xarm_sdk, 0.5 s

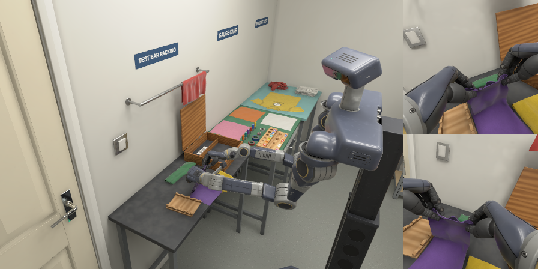R 639 -46 936, 39 46 -80, 90 -2 43, 0, tips 14 42 125, 20 54 126, 2 49 127, -12 47 122, -28 49 109. L 641 51 935, 37 -47 -80, -90 2 -43, 0, tips 15 -41 125, 20 -54 126, 4 -51 127, -13 -47 122, -28 -49 109. Base. Camera 42 1067 1831, 43 -77 -48, -87 -49 1
right.set_servo_cartesian([639.4, -45.8, 935.6, 151.8, -25.1, 101.6])
right.set_gripper_position(0)
right.move_thumb(14.0, 42.0, 124.8)
right.move_index(20.2, 54.2, 126.4)
right.move_middle(2.3, 49.0, 126.9)
right.move_ring(-12.4, 46.9, 121.9)
right.move_little(-27.7, 48.7, 109.4)
left.set_servo_cartesian([641.5, 51.1, 935.1, -152.0, -24.8, -103.6])
left.set_gripper_position(0)
left.move_thumb(15.1, -40.9, 125.4)
left.move_index(19.7, -53.6, 126.3)
left.move_middle(4.3, -51.3, 127.3)
left.move_ring(-12.8, -47.0, 121.9)
left.move_little(-27.7, -48.7, 109.4)
base.move(0.0, 0.0, 0.0)

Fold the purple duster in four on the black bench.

right.set_servo_cartesian([607.1, -45.6, 911.1, 148.9, -24.5, 102.8])
right.set_gripper_position(3)
right.move_thumb(17.1, 64.2, 115.8)
right.move_index(20.4, 39.1, 121.0)
right.move_middle(4.4, 40.9, 122.8)
right.move_ring(-12.4, 47.6, 121.1)
right.move_little(-27.6, 48.7, 109.4)
left.set_servo_cartesian([608.7, 51.7, 911.3, -149.0, -24.6, -104.7])
left.move_thumb(16.9, -64.7, 116.0)
left.move_index(19.4, -39.1, 121.1)
left.move_middle(4.8, -41.9, 122.5)
left.move_ring(-12.8, -47.7, 121.1)
left.move_little(-27.8, -48.7, 109.4)
